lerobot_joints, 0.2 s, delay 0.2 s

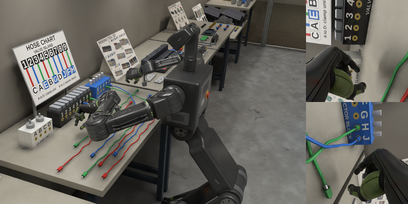R joints 77 78 -92 117 24 -58 30, 504 -434 919, 27 -61 -75, 94 33 7, 14, tips 15 26 124, 15 67 125, 6 43 74, -10 41 66, -21 39 60. L joints 70 42 -84 122 17 -97 41, 503 205 918, 28 60 -75, -94 34 -8, 14, tips 15 -26 124, 15 -67 125, 6 -43 74, -10 -40 66, -21 -39 60. Torso joints 392. Base. Camera -368 1544 1804, 31 -85 -43, -93 -36 5
{"right_j1.pos": 77.4, "right_j2.pos": 78.3, "right_j3.pos": -92.0, "right_j4.pos": 116.7, "right_j5.pos": 23.8, "right_j6.pos": -58.3, "right_j7.pos": 30.1, "right_grip.pos": 14, "right_thumb_x.pos": 14.9, "right_thumb_y.pos": 26.3, "right_thumb_z.pos": 124.4, "right_index_x.pos": 15.0, "right_index_y.pos": 66.8, "right_index_z.pos": 125.3, "right_middle_x.pos": 6.1, "right_middle_y.pos": 43.4, "right_middle_z.pos": 74.0, "right_ring_x.pos": -9.8, "right_ring_y.pos": 40.6, "right_ring_z.pos": 66.4, "right_little_x.pos": -21.1, "right_little_y.pos": 38.8, "right_little_z.pos": 59.8, "left_j1.pos": 70.0, "left_j2.pos": 42.4, "left_j3.pos": -84.2, "left_j4.pos": 121.5, "left_j5.pos": 17.1, "left_j6.pos": -96.6, "left_j7.pos": 41.2, "left_grip.pos": 15, "left_thumb_x.pos": 14.8, "left_thumb_y.pos": -26.2, "left_thumb_z.pos": 124.4, "left_index_x.pos": 15.1, "left_index_y.pos": -67.1, "left_index_z.pos": 125.4, "left_middle_x.pos": 6.2, "left_middle_y.pos": -43.4, "left_middle_z.pos": 74.0, "left_ring_x.pos": -9.8, "left_ring_y.pos": -40.1, "left_ring_z.pos": 66.2, "left_little_x.pos": -21.1, "left_little_y.pos": -38.7, "left_little_z.pos": 60.0, "t1.pos": 392.4, "forward.pos": 0.0, "left.pos": 0.0, "turn_left.pos": 0.0}

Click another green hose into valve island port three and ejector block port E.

{"right_j1.pos": 73.8, "right_j2.pos": 75.0, "right_j3.pos": -91.9, "right_j4.pos": 118.3, "right_j5.pos": 18.3, "right_j6.pos": -74.8, "right_j7.pos": 43.6, "right_grip.pos": 14, "right_thumb_x.pos": 15.0, "right_thumb_y.pos": 26.2, "right_thumb_z.pos": 124.4, "right_index_x.pos": 15.0, "right_index_y.pos": 66.2, "right_index_z.pos": 125.1, "right_middle_x.pos": 5.7, "right_middle_y.pos": 43.6, "right_middle_z.pos": 73.8, "right_ring_x.pos": -9.9, "right_ring_y.pos": 40.7, "right_ring_z.pos": 66.4, "right_little_x.pos": -21.3, "right_little_y.pos": 39.2, "right_little_z.pos": 59.4, "left_j1.pos": 65.9, "left_j2.pos": 47.2, "left_j3.pos": -83.1, "left_j4.pos": 122.4, "left_j5.pos": 14.7, "left_j6.pos": -104.6, "left_j7.pos": 48.2, "left_grip.pos": 15, "left_thumb_x.pos": 14.9, "left_thumb_y.pos": -26.1, "left_thumb_z.pos": 124.4, "left_index_x.pos": 14.8, "left_index_y.pos": -66.5, "left_index_z.pos": 125.2, "left_middle_x.pos": 6.6, "left_middle_y.pos": -43.6, "left_middle_z.pos": 74.1, "left_ring_x.pos": -9.9, "left_ring_y.pos": -40.2, "left_ring_z.pos": 65.9, "left_little_x.pos": -20.8, "left_little_y.pos": -38.6, "left_little_z.pos": 60.0, "t1.pos": 392.4, "forward.pos": -0.2, "left.pos": 0.1, "turn_left.pos": 0.0}
